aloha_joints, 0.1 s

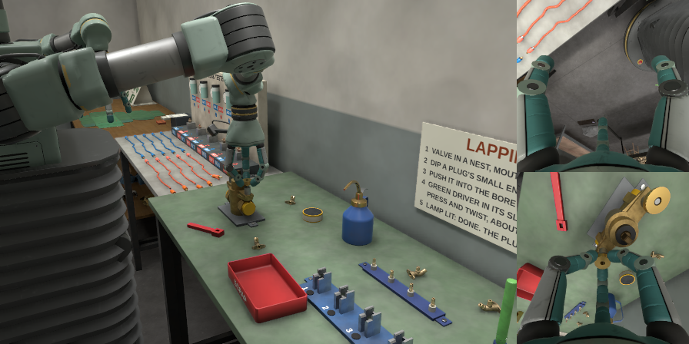R joints 105 16 -115 95 -100 81 -138, 498 -52 111, 0 -1 -100, 99 13 0, 18, tips 0 -17 147, 14 8 146, -16 8 146. L joints 86 94 -62 138 -121 133 -92, 248 409 221, 0 0 -100, 0 -100 0, 142, tips 0 82 147, 71 -41 147, -71 -41 147. Torso joints 251. Base. Camera 104 -958 468, 40 86 -32, 90 -43 -3
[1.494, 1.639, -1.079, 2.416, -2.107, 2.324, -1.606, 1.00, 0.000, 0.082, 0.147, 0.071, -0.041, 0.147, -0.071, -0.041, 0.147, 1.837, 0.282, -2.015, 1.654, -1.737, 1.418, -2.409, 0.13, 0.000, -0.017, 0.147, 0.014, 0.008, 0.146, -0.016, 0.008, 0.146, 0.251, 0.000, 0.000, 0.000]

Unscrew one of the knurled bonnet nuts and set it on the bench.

[1.494, 1.639, -1.078, 2.417, -2.107, 2.324, -1.606, 1.00, 0.000, 0.082, 0.147, 0.071, -0.041, 0.147, -0.071, -0.041, 0.147, 1.840, 0.283, -2.014, 1.654, -1.735, 1.421, -2.410, 0.02, 0.000, -0.006, 0.142, 0.003, 0.000, 0.140, -0.004, -0.001, 0.140, 0.251, 0.000, 0.000, 0.000]
